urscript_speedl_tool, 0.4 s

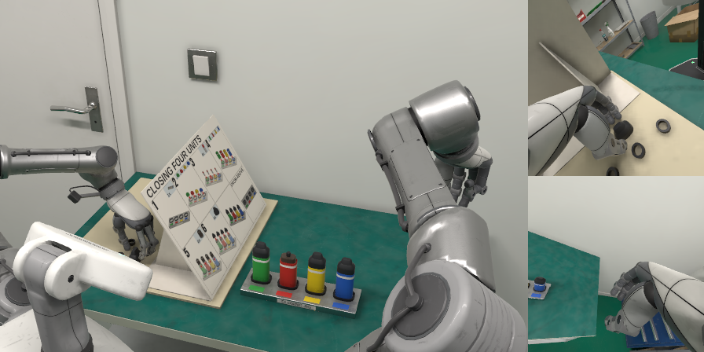R 307 548 844, 0 100 0, 68 0 74, 39, tips 14 23 134, 25 78 135, 6 78 135, -11 43 72. L -318 922 1220, 0 100 0, -88 0 47, 38, tips 14 -24 134, 26 -78 135, 7 -78 135, -11 -43 71. Base. Camera 959, 0 50 86, 100 0 0

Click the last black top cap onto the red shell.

speedl(in_tool([0.000, -0.001, 0.000, 0.00, 0.00, 0.00]), a=5) # right
rq_move(159) # right
set_thumb([0.000, 0.000, 0.000]) # right
set_index([0.000, 0.000, 0.000]) # right
set_middle([0.000, 0.000, 0.000]) # right
set_ring([0.000, 0.000, 0.000]) # right
speedl(in_tool([-0.002, 0.000, 0.023, 0.00, 0.01, -0.02]), a=5) # left
rq_move(159) # left
set_thumb([0.000, 0.000, 0.000]) # left
set_index([0.000, 0.000, 0.000]) # left
set_middle([0.000, 0.000, 0.000]) # left
set_ring([0.000, 0.000, 0.000]) # left
set_base([0.000, 0.000, 0.000])
